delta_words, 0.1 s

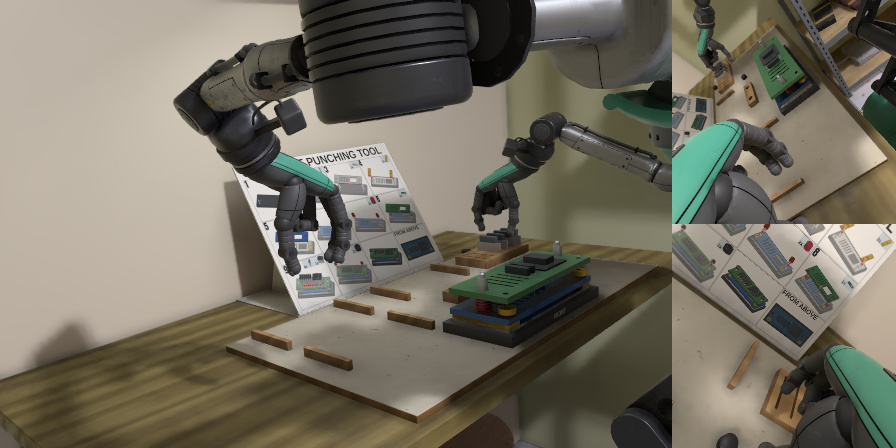R 298 269 1257, -3 100 2, -69 -4 72, 33, tips 15 14 124, 15 80 126, 6 44 74, -10 40 66, -21 39 59. L -42 177 740, 0 100 0, -72 0 -69, 48, tips 15 -15 124, 23 -78 125, 7 -78 126, -10 -40 66, -21 -39 59. Base. Camera 1178, -2 18 98, 100 9 0

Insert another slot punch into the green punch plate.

R right 6 down 5 away 54 tipaway 0 close 1t500500500i500500500m500500499l500500500 L right 0 open 1t500500500i500500500m500500500r500500499l500500500 B500500500
